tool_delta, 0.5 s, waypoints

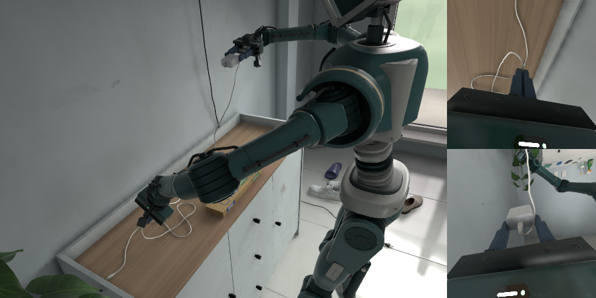R 16 299 1190, -59 13 -80, 81 9 -58, 50. L -302 690 774, -46 83 32, -70 -56 43, 2. Base. Camera 809, -4 50 86, 100 8 0

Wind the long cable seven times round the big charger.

R522492560524481484462 L513490522500500500498 B500500500
